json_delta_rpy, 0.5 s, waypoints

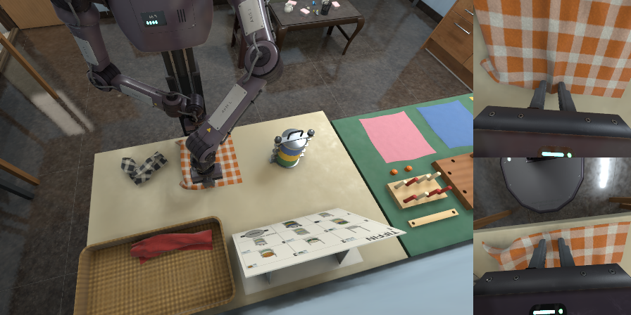R 226 27 14, 0 1 -100, 3 100 1, 21. L 460 20 14, 1 0 -100, 3 100 0, 21. Base. Camera 838 35 844, -49 13 -86, 24 97 1

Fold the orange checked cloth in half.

{"right": {"position": {"x": 0.2, "y": -0.9, "z": -2.4}, "rotation": {"roll": 0.0, "pitch": 0.1, "yaw": 0.0}, "grip": 0.13}, "left": {"position": {"x": -0.6, "y": 1.1, "z": -2.7}, "grip": 0.14}, "base": {"forward": -0.2, "left": 0.0, "turn_left": 0.0}}
